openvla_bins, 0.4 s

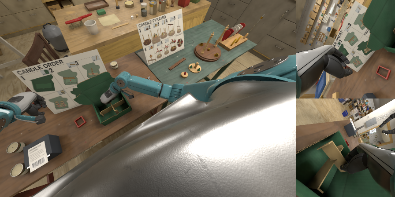R -247 17 643, -25 24 94, -81 47 -34, 0, tips 15 40 124, 21 53 125, 4 54 126. L -448 46 424, -28 44 85, 33 88 -35, 18, tips 15 -30 125, 21 -63 126, 4 -64 125. Base. Camera 648, 0 -46 -89

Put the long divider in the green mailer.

128 135 142 128 128 128 0 128 128 128 128 128 128 128 128 128 128 128 128 128 128 128 49 128 128 128 128 128 128 128 128 128 128 128 128
